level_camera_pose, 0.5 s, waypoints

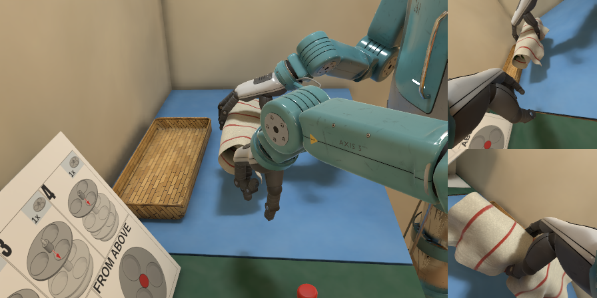R 19 413 826, -26 96 4, -95 -27 15, 69, tips 15 4 124, 21 90 125, 4 86 125. L 32 411 554, -1 100 2, 53 2 -85, 28, tips 15 -17 125, 15 -76 125, 6 -43 74. Base. Camera 528, -3 49 87, 100 6 0
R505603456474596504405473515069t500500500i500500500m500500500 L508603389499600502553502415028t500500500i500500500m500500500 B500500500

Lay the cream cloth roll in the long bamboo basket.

R497601458466594504407466512054t501524499i500483500m500492499
